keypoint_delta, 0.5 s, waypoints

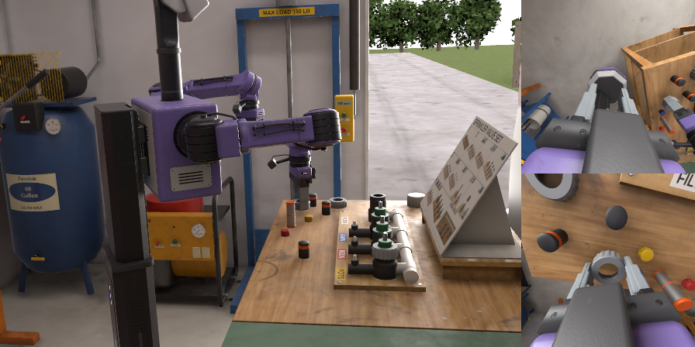R 108 521 1762, 0 100 0, 21 0 -98, 57. L -49 367 2013, 0 100 0, 79 0 -62, 41. Base. Camera 553, -1 23 97, 100 4 0

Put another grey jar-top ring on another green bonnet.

R575429330493500490506501514 L500500499500500500500500501 B500500500
